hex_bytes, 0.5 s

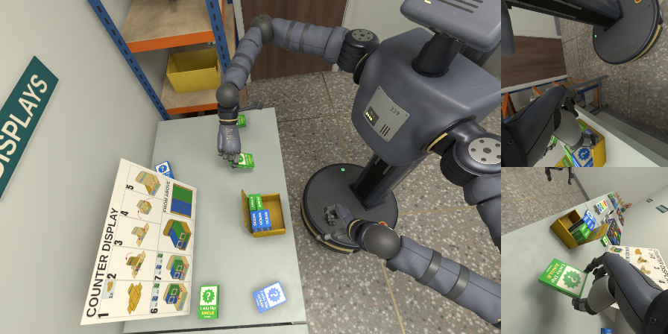R -144 717 450, -25 97 -4, 18 1 -98, 34, tips 15 13 124, 15 80 125, 6 44 64, -10 41 58, -21 40 52. L 145 759 202, -70 71 3, -40 -36 -84, 43, tips 15 -7 124, 15 -86 126, 6 -43 74, -10 -40 66, -22 -39 59. Base. Camera 829, -9 87 49, 99 11 0

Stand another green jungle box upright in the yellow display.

95CA4A65E82039A83FCD380080080080080080080080D7F77FA80F7F67F880F7F08008008008008008008EA800800800800800800800800800800800800800800800800800800
